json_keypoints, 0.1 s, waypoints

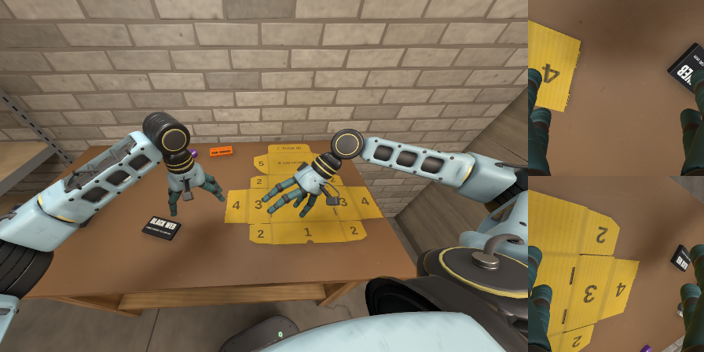R 366 -188 1004, -1 62 -78, -1 78 62, 112, tips 19 -66 131, 19 66 131, -19 66 131, -19 -66 131. L 479 38 1003, 0 0 -100, 0 100 0, 112, tips 19 66 131, 19 -66 131, -19 -66 131, -19 66 131. Base. Head -22 46. Camera 129 -28 1414, 65 -26 -72, -37 -93 0
{"right": {"points": [366.6, -262.4, 1098.1, 366.1, -239.7, 963.1, 365.5, -136.3, 1044.8], "thumb": [18.6, -65.9, 131.2], "index": [18.6, 65.7, 131.2], "middle": [-18.6, 65.7, 131.2], "ring": [-18.6, -65.7, 131.2]}, "left": {"points": [478.7, 38.1, 1122.9, 479.0, 103.6, 1002.7, 479.3, -28.1, 1003.1], "thumb": [18.6, 66.1, 131.1], "index": [18.6, -66.0, 131.1], "middle": [-18.6, -66.0, 131.1], "ring": [-18.6, 66.1, 131.0]}, "base": [0.0, 0.0, 0.000], "head": [-0.376, 0.800]}

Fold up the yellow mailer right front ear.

{"right": {"points": [366.7, -260.6, 1098.4, 366.2, -237.7, 963.4, 365.6, -134.5, 1045.2]}, "left": {"points": [478.4, 41.3, 1122.8, 479.2, 105.4, 1001.9, 479.3, -26.2, 1003.8], "index": [18.6, -66.2, 131.0], "middle": [-18.6, -66.2, 131.0]}, "base": [1.1, -21.0, -0.053]}
